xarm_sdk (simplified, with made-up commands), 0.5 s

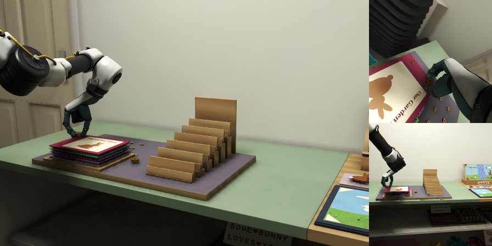R 370 -381 79, 0 0 -100, -8 100 0, 16, tips 15 32 123, 24 62 124, 6 64 124, -10 40 63, -21 39 58. Base. Camera -793 -989 400, 95 21 -23, 21 -98 -1
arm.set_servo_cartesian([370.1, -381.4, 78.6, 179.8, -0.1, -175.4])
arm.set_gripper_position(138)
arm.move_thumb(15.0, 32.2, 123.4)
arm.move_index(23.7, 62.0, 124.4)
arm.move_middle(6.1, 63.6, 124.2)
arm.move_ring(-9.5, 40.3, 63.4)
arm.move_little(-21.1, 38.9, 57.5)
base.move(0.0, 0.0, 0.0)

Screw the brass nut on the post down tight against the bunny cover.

arm.set_servo_cartesian([367.6, -383.0, 78.4, 180.2, -0.1, -223.2])
arm.set_gripper_position(5)
arm.move_thumb(15.9, 45.2, 119.2)
arm.move_index(22.6, 56.4, 122.7)
arm.move_middle(5.3, 55.9, 121.5)
arm.move_ring(-9.5, 40.3, 58.6)
arm.move_little(-20.7, 39.7, 53.6)
base.move(0.0, 0.1, 0.0)
